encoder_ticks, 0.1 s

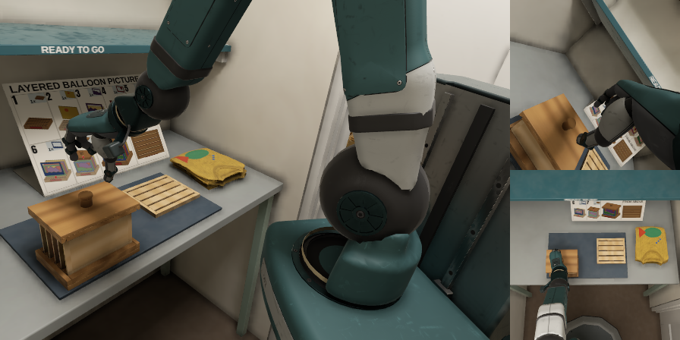R joints 47 11 139 -23 -11, 389 -338 231, 10 -28 -96, 77 -59 25, 42, tips 15 8 124, 15 86 125, 6 44 74. Torso joints 686. Base. Camera 305 258 534, -33 -83 -44, -94 30 15
2580,2176,3633,1791,1920,42,15,8,124,15,86,125,6,44,74,686,0,0,2048

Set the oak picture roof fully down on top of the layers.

2581,2158,3673,1721,1935,42,15,8,124,15,86,125,6,44,73,686,0,0,2048
